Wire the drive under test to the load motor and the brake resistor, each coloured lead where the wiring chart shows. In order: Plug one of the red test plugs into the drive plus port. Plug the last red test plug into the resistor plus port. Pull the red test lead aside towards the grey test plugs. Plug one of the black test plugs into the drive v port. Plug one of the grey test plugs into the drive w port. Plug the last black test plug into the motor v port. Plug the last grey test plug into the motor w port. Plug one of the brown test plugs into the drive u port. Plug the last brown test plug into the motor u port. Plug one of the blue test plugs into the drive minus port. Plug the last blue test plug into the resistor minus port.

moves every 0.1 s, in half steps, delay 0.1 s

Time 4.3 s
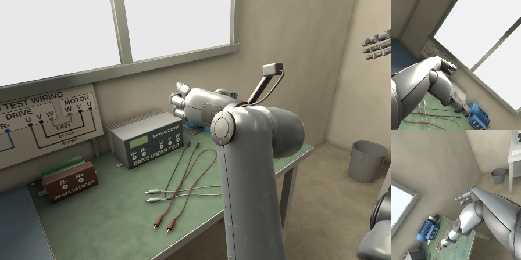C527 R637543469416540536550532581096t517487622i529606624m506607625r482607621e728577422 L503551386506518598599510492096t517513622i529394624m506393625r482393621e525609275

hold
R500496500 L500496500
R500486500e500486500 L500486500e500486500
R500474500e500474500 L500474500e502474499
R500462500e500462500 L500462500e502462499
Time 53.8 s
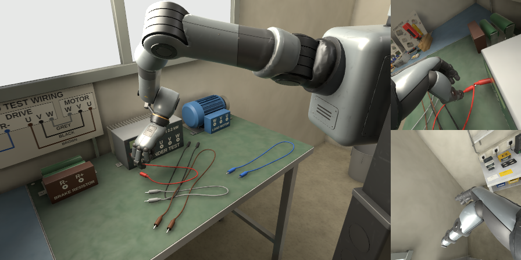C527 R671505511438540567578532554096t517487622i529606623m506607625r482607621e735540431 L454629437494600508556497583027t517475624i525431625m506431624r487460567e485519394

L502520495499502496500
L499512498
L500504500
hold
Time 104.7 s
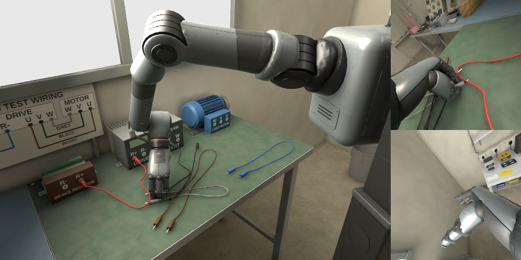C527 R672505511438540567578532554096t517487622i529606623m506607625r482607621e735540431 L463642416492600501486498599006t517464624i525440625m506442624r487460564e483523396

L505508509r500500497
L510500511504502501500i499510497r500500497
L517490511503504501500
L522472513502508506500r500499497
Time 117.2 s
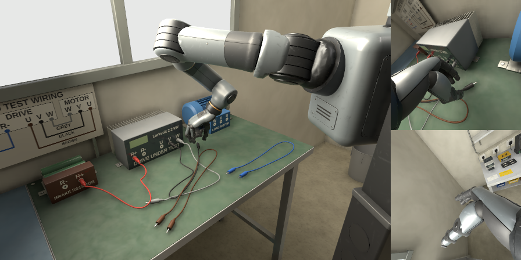C527 R671505511438540567578532554096t517487622i529606623m506607625r482607621e735540431 L499632484502600508599497513027t517474624i525431625m506431625r487460566e486529425

L497516514t500498500i500501500m500501500r500500501
L497524516t501493499i500504500m500504499r500500499
L498530513t500502500i500501500m500500501r500500501
L499532509t499500500i500502500m500502500
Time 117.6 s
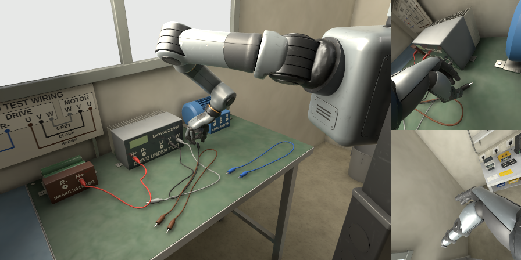C527 R671505511438540567578532553096t517487622i529606623m506607625r482607621e735540431 L499638487502600508599497513019t517470623i525435625m506434625r487460566e487532429

L499532504t500499500
L500526500t500493498i500503499m500503498r500500498
L499518498t500499500i500501500m500502500r500500499
L500512500t500496499i500503499m500503499r500500498
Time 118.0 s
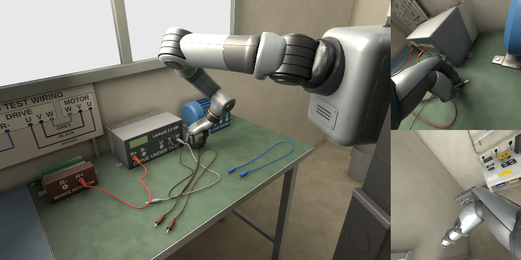C527 R671505511438540567578532554096t517487622i529606623m506607625r482607621e735539431 L498642487502600508599497513013t517466622i525437624m506437623r487460565e487535431

Lt501492498i500504499m500504500r500500497
Lt501489497i500506499m500505499
Lt501491497r500500497
Lt501492497i500506498m500504499r500500497
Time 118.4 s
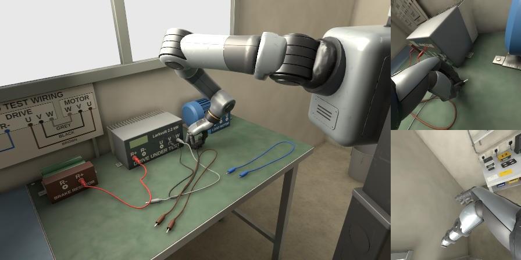C527 R671505511438540567578532554096t517487622i529606623m506607625r482607621e735540431 L498642487501600508599498514007t517463622i525439624m506440623r487460562e487535432

L504506499t501491497i500506498m500505499
L504502499r500500497
L504492501e499492498
L507480502502498499500r500499498e499486498
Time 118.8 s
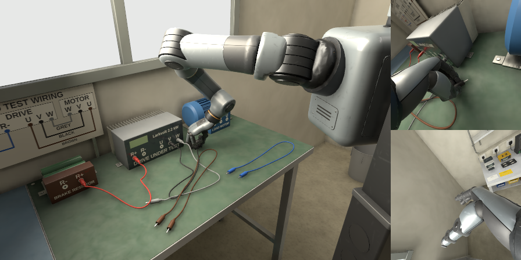C527 R671505511438540567578532554096t517487622i529606623m506607625r482607621e735540431 L499642487502600508599497513006t517463622i525439623m506441623r487460559e487534431

L514464503508492505500t501493498i500504499m500504499r500499498e503480503
L526454507512486510500t500495499i500503500m500503499e505486509
L549448516517480511500r500499499
L570448528519472512500t501492498i500504499
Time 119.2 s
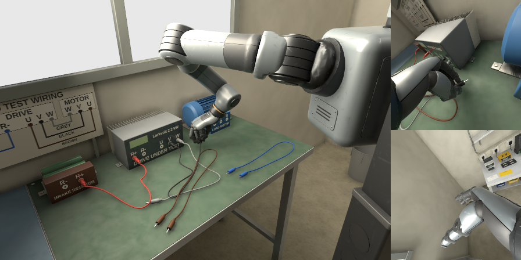C527 R671504511438540567578532553096t517487622i529606623m506607625r482607621e735539431 L506631490494598518597501525007t517464622i525440624m506441623r487458557e488532433

L590460537518466508500t501490497i500505498m500504498r500499499
L603474548517464505500m500505498
L603490556513464502500t501489496i500506498m500506497
L596502559511466500500
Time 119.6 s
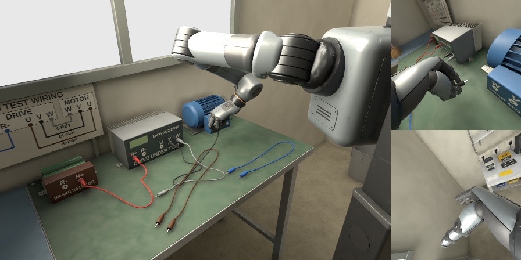C527 R671505511438540567578532553096t517487622i529606623m506607625r482607621e735539431 L524626499485596526588501547006t517463622i525440624m506441623r486458556e498537450

L578514557509470501500m500506498
L555520552507476502500
L531520540504484501500
L513514525504492501500
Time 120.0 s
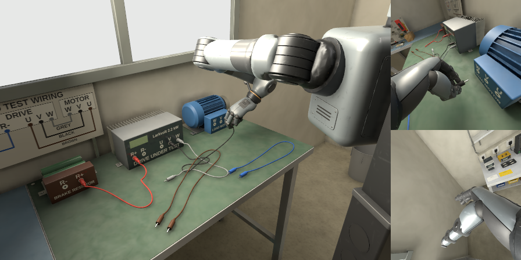C527 R672505511438540567578532553096t517487622i529606623m506607625r482607621e735539431 L537630510479594527578499563006t517463622i525440624m506441624r486458556e511545462

L504506511503496501500t501492498i500505499
L502502506t501494498i500504499m500504498
R499500498 L501502502502500499500
hold
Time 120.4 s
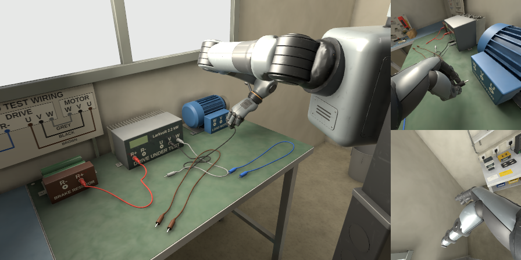C527 R671505511438540567578532554096t517487622i529606623m506607625r482607621e735540431 L538631511478594528577499564007t517464622i525440624m506441623r486458556e513546463

Lm500505498
hold
hold
R500500500 L499500503497500499500
L496500506494500496500
